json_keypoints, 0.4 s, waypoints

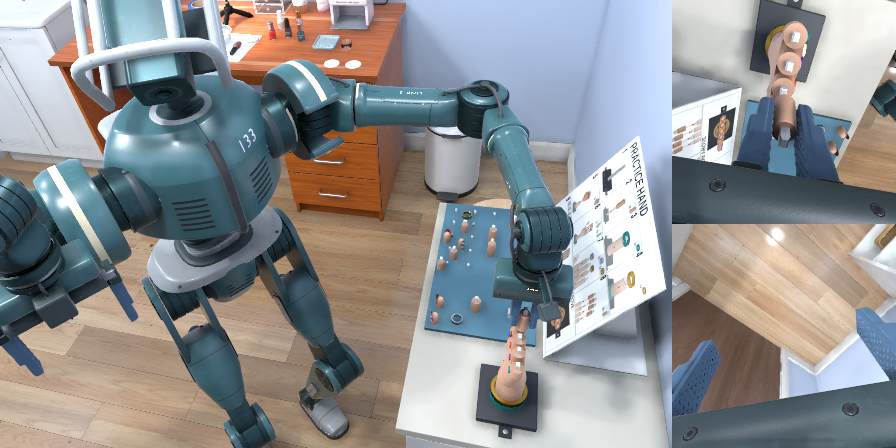R 306 -282 490, 0 0 -100, 0 100 0, 110. L 533 292 245, 0 0 -100, -78 -63 0, 17. Base. Camera 837 -217 1036, -61 36 -70, 59 80 -10
{"right": {"points": [306.2, -282.2, 610.0, 306.2, -347.2, 489.9, 306.4, -217.2, 490.0]}, "left": {"points": [532.3, 292.7, 365.5, 518.3, 280.5, 245.4, 547.4, 304.1, 245.5]}, "base": [0.0, 0.0, 0.000]}

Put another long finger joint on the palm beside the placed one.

{"right": {"points": [306.2, -282.1, 610.0, 306.2, -347.1, 490.0, 306.4, -217.1, 490.0]}, "left": {"points": [534.9, 291.8, 337.0, 522.1, 281.9, 217.1, 546.3, 302.0, 217.0]}}
